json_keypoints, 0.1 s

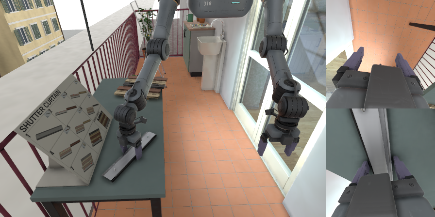R 543 -431 15, 0 0 -100, -50 -87 0, 73. L 600 151 81, 0 0 -100, 0 -100 0, 94. Base. Camera 1145 -250 639, -84 -5 -54, -3 100 -3
{"right": {"points": [543.6, -431.6, 134.7, 566.3, -391.1, 14.7, 520.2, -471.9, 14.8]}, "left": {"points": [599.7, 151.0, 200.6, 599.7, 94.0, 80.6, 599.7, 208.0, 80.6]}, "base": [0.0, 0.0, 0.000]}

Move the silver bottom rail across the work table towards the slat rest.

{"right": {"points": [542.1, -431.3, 134.7, 555.8, -407.7, 14.9, 529.5, -453.7, 14.6]}, "left": {"points": [599.8, 151.0, 200.7, 599.8, 94.0, 80.7, 599.8, 208.0, 80.7]}}
